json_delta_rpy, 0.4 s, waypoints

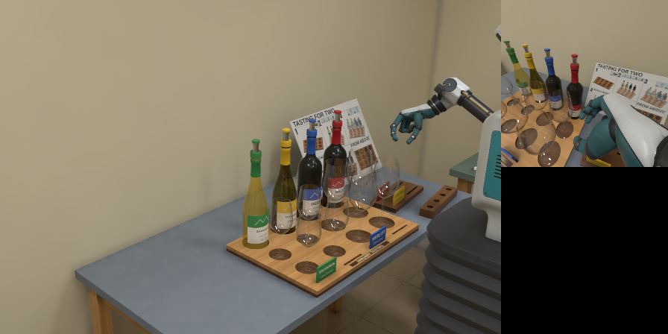R 525 -398 280, -3 55 -84, 99 12 5, 32, tips 15 23 124, 23 70 125, 6 70 125, -10 40 66, -22 39 59. Base. Camera -456 1330 989, 64 -66 -39, -71 -70 0

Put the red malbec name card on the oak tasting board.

{"arm": {"position": {"x": 0.5, "y": 0.5, "z": 0.2}, "grip": 0.34, "thumb": {"thumb_x": 0.1, "thumb_y": -0.2, "thumb_z": 0.0}, "middle": {"middle_x": -0.6, "middle_y": 0.3, "middle_z": 0.0}, "ring": {"ring_x": 0.0, "ring_y": 0.0, "ring_z": 0.1}, "little": {"little_x": 0.1, "little_y": 0.0, "little_z": 0.1}}, "base": {"forward": 62.5, "left": -57.4, "turn_left": 0.1}}
